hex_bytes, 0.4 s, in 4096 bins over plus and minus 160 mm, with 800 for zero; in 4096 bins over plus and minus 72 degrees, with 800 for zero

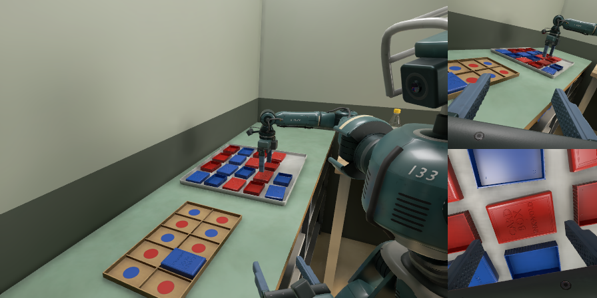R 182 477 1126, 0 100 0, 41 0 91, 105. L 109 407 440, -17 0 99, 99 0 17, 80. Base. Camera 549, 0 34 94, 100 0 0

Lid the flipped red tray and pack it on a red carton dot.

80D8198408008008000C080080080080080080046D800800800
